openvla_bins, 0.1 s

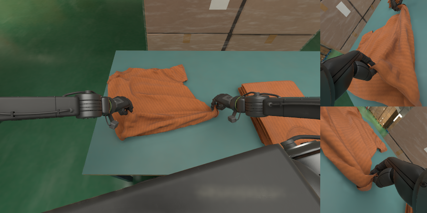R 261 10 657, -4 47 88, -49 -78 39, 0, tips 7 44 100, 19 44 105, 2 50 107, -10 40 103, -23 42 92. L -140 31 586, 0 53 85, -58 69 -43, 0, tips 13 -44 100, 18 -52 106, 2 -44 104, -11 -42 103, -23 -43 92. Base. Head -15 58. Camera 595, 0 -53 -85

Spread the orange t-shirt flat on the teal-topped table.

127 122 123 130 126 127 0 128 128 128 128 128 128 128 128 128 128 128 128 128 128 128 127 125 124 130 129 123 0 128 128 128 128 128 128 128 128 128 128 128 128 128 128 128 128 128 128 128 128
